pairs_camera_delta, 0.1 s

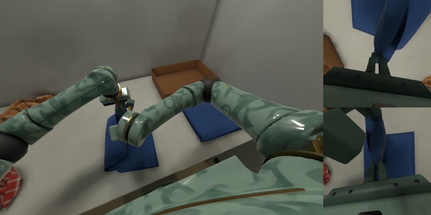R -157 96 455, -43 21 88, 87 -16 47, 8. L -195 -11 536, -6 37 93, -96 23 -15, 10. Base. Head -20 52. Camera 548, 0 -62 -78

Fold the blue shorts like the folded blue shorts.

R: position x=+24 y=+6 z=+23 rotation rx=-1.1 ry=-0.8 rz=+0.6 grip=+1 | L: position x=+26 y=+5 z=+23 rotation rx=-1.5 ry=-1.4 rz=+1.4 grip=-4 | base forward=+0 left=+0 turn_left=+0.0
